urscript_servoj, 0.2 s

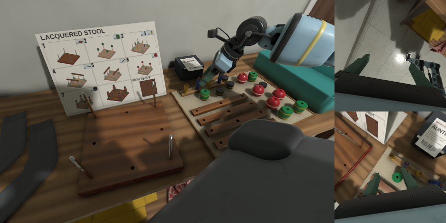R joints 125 91 -93 108 -82 64 -14, 487 -474 122, 42 25 -87, 50 -87 -1, 58. L joints -15 72 69 118 89 -116 12, 303 548 156, 0 0 -100, 0 -100 0, 110. Torso joints 362. Base. Head -39 47. Camera 192 -50 463, 53 -43 -73, -63 -78 0
servoj([2.1810, 1.5843, -1.6182, 1.8774, -1.4342, 1.1123, -0.2511]) # right
rq_move(121) # right
servoj([-0.2622, 1.2576, 1.2093, 2.0584, 1.5531, -2.0168, 0.2148]) # left
rq_move(0) # left
set_torso([0.362])
set_base([0.000, 0.000, 0.0000])
set_head([-0.6793, 0.8187])

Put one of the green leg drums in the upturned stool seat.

servoj([2.1229, 1.6109, -1.6508, 1.8610, -1.4659, 1.0119, -0.2443]) # right
servoj([-0.2624, 1.2579, 1.2088, 2.0576, 1.5525, -2.0165, 0.2142]) # left
set_base([0.000, 0.000, -0.0001])
set_head([-0.6781, 0.8187])
